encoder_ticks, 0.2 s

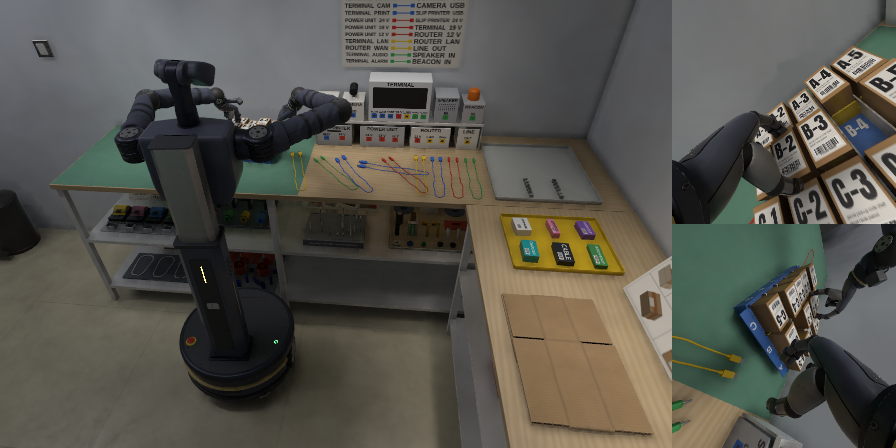R joints 103 59 -108 99 95 -42 -54, 605 -261 166, 49 -23 -84, 18 97 -16, 61, tips 15 9 125, 24 84 125, 6 85 125, -10 40 66, -22 40 59. L joints 96 14 -108 67 71 -52 53, 706 43 125, 1 3 -100, -98 17 0, 75, tips 15 -2 124, 24 -92 125, 6 -92 126, -10 -42 56, -22 -42 51. Torso joints 680. Base. Camera -1300 -551 1091, 78 4 -62, 3 -100 -3
3219,2718,818,3179,3134,1567,1439,61,15,9,125,24,84,125,6,85,125,-10,40,66,-22,40,59,3139,2212,814,2805,2859,1458,2653,75,15,-2,124,24,-92,125,6,-92,126,-10,-42,56,-22,-42,51,680,0,0,2048

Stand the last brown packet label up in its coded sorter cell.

3219,2718,818,3179,3134,1566,1439,61,15,9,125,24,84,125,6,85,125,-10,40,65,-22,40,60,3138,2213,813,2807,2855,1460,2657,78,15,0,124,24,-95,125,6,-95,126,-10,-43,56,-21,-42,51,680,0,0,2048
